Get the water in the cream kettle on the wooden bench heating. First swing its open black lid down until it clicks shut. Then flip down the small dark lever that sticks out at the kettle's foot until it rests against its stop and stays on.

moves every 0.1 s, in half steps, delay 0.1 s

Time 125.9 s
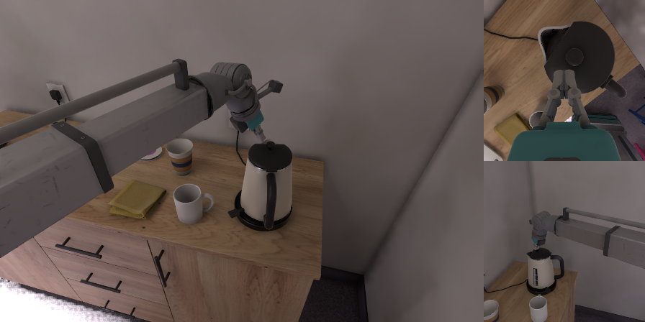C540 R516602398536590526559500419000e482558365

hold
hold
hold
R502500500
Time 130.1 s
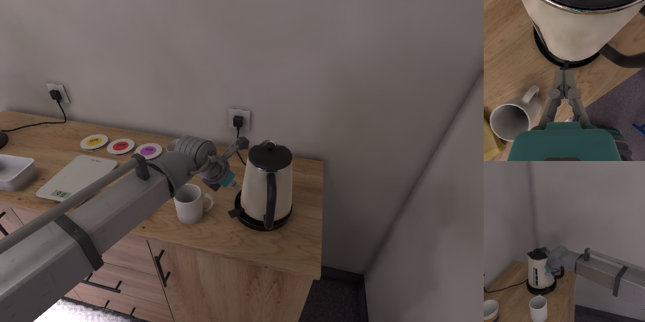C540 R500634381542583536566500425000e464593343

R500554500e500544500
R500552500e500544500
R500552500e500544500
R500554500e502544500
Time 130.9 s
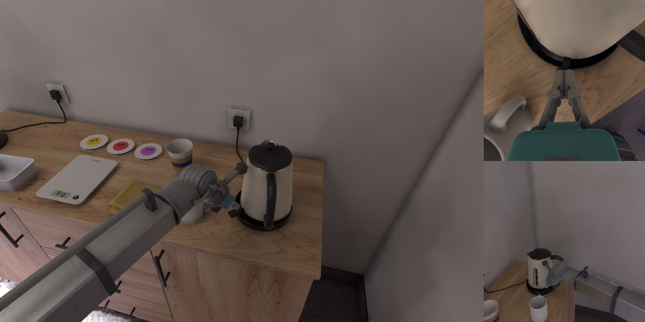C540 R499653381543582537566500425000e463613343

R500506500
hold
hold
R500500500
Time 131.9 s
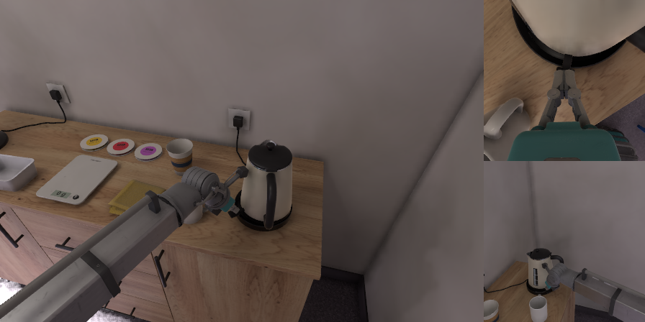C540 R499656382536588532566500425000e466613346

R500512500489500511500
R500510502492500510500
R500504500496500506500
R500502500
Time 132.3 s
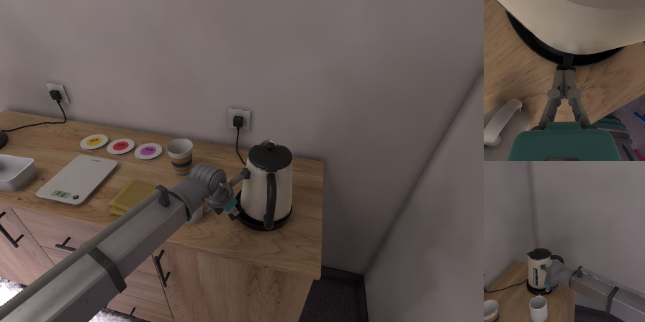C540 R499658382530592526566500425000e469613349

hold
hold
R498492496508500490540
R495482490515500483540
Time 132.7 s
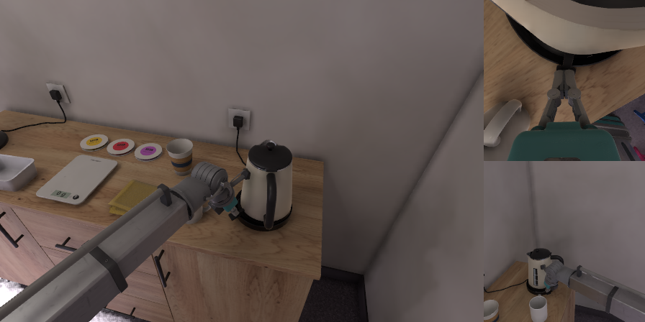C540 R499658382531591527566500425000e468614348

R489476475519500479540
R484474461519500479540
R477482441513500485540
R471488429506500492540
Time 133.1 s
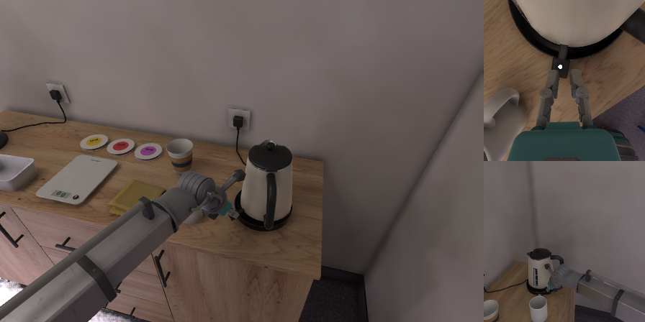C540 R496653375544582538566500425022e459614334

R472496425502500498540
R472498427500500500535
R475500439
R480500455
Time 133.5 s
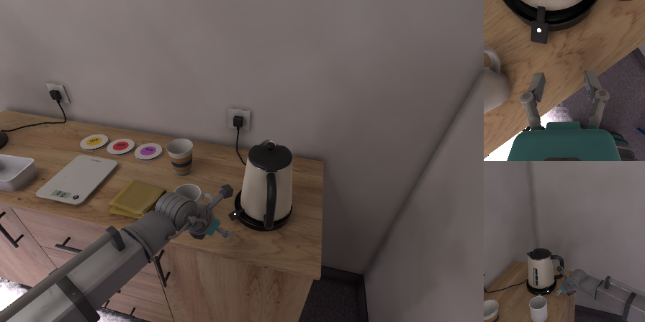C540 R490652359545580539566500425057e452613319

R491500476
R498500492
hold
hold
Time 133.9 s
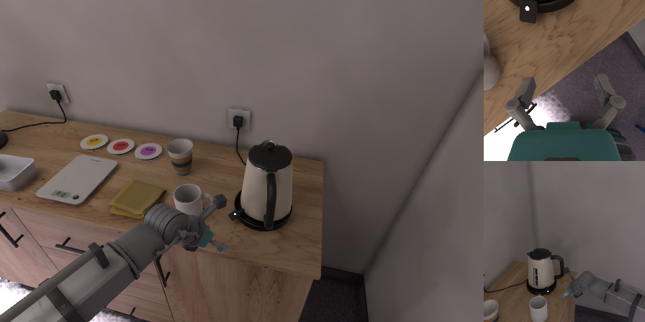C540 R488652355545580539566500425070e450613316

hold
hold
hold
hold
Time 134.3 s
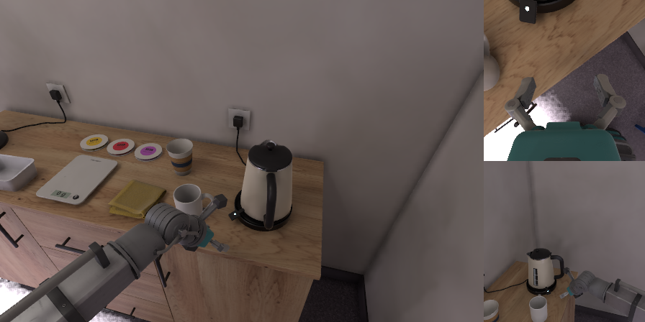C540 R488653355545580539566500425070e450613316

hold
hold
hold
hold
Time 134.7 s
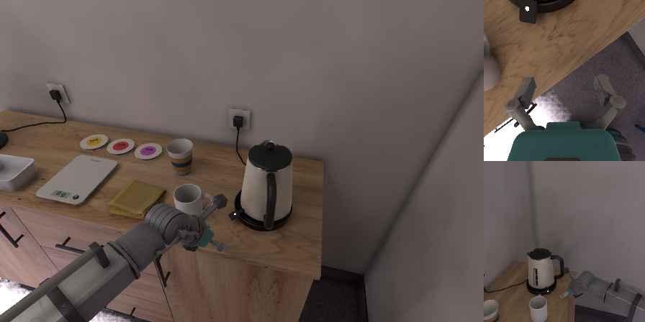C540 R488653355545580539566500425070e450613316

done
